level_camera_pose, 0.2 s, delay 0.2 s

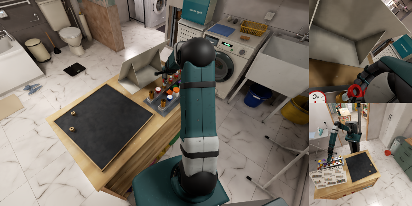R 72 655 718, 0 100 0, -6 0 100, 23, tips 15 27 124, 24 66 125, 7 64 125. Base. Head -18 52. Camera 778, 0 79 62, 100 0 0
R518664429500600500494500600023t500500500i500500500m500500500 B500500500 E500500

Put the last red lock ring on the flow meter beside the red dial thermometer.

R518666430500600500494500600009t501514496i499492498m499493497
